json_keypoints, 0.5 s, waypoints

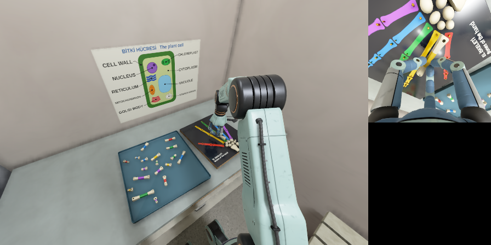R 438 -314 76, -3 -1 -100, -28 96 0, 9, tips 0 -16 145, 8 7 144, -9 6 144. Base. Camera 53 164 646, 65 -41 -64, -53 -85 0
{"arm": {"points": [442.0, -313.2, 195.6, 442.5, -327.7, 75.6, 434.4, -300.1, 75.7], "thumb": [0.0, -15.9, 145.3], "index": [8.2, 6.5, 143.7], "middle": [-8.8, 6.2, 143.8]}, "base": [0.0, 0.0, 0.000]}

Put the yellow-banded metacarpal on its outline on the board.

{"arm": {"points": [443.4, -319.2, 190.8, 443.2, -330.3, 70.9, 437.6, -311.1, 70.8], "thumb": [0.0, -11.6, 143.5], "index": [6.5, 4.2, 142.6], "middle": [-5.9, 3.2, 142.6]}, "base": [-0.6, -0.1, 0.000]}
